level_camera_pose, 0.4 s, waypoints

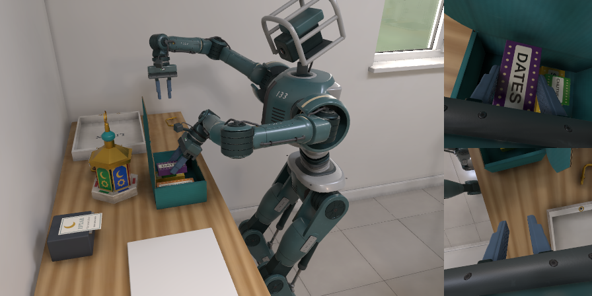R -231 483 1410, 5 98 -18, -96 0 -28, 30. L -173 643 1119, -63 76 -19, -28 1 96, 53. Base. Camera 754, 0 45 89, 100 0 0
R442621603505598482404500472030 L457661530437576481472501596053 B500500500

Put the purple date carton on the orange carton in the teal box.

L457674529437576482473501596049
